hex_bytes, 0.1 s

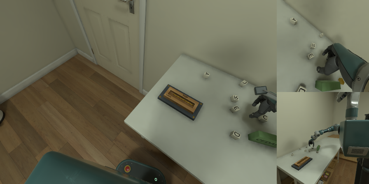R 480 483 226, -1 100 -1, 59 1 81, 32, tips 15 15 124, 15 79 125, 6 43 74, -10 40 66, -22 39 60. Base. Head 18 57. Camera 571, 0 84 55, 100 0 0

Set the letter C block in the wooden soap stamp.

6F788D84180E805837ABF800800800800800800800800800800800800800800800800800800800800
